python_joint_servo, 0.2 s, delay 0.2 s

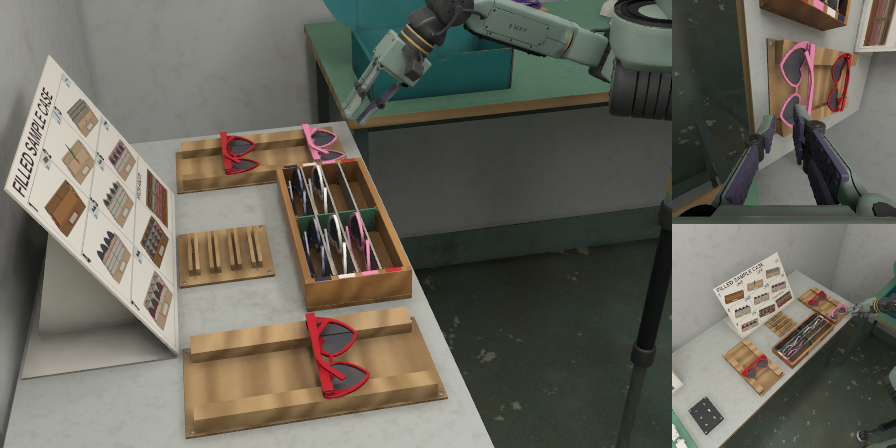R joints 103 73 -74 127 -99 72 -84, 664 -221 73, 64 17 -75, 72 19 66, 22. Torso joints 619. Base. Camera 583 1171 693, 8 -85 -52, -100 -7 -3
arm.servo_j([1.792, 1.267, -1.289, 2.211, -1.728, 1.252, -1.473])
arm.gripper.move(0.022)
torso.move(0.619)
base.move(0.000, 0.000, 0.000)

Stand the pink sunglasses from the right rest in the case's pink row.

arm.servo_j([1.804, 1.259, -1.293, 2.209, -1.735, 1.244, -1.482])
